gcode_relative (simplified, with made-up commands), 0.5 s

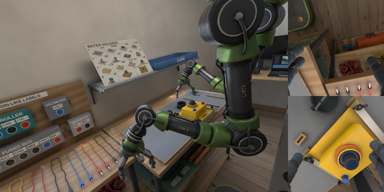R 504 -211 171, -4 -3 -100, -65 -76 5, 116, tips 0 -67 145, 12 65 147, -12 66 147. L 299 457 124, -1 1 -100, 33 94 1, 109, tips 0 64 146, 12 -63 147, -12 -63 147. Base. Camera -73 655 586, 74 -58 -35, -65 -74 -16

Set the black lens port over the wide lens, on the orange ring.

T1 G91 G1 X59.5 Y-40.0 Z-73.2 A1.5 B-1.4 C-14.3 S115.6
T2 G91 G1 X0.0 Y0.0 Z0.0 A0.0 B0.0 C0.0 S109.7
